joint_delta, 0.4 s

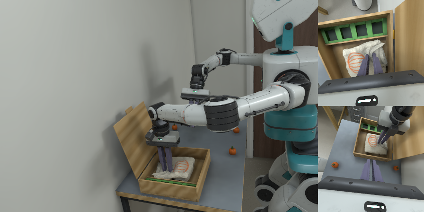R joints 97 9 -92 90 -82 56 -14, 439 165 149, 7 55 -84, 99 5 11, 9. L joints 97 56 -107 88 -86 79 124, 498 351 32, -1 0 -100, 100 5 -1, 14. Torso joints 307. Base. Camera 125 1075 609, 43 -84 -34, -90 -40 -14

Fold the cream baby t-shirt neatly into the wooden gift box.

R500500500500500500500501 L502510499518494498508493 B500500500
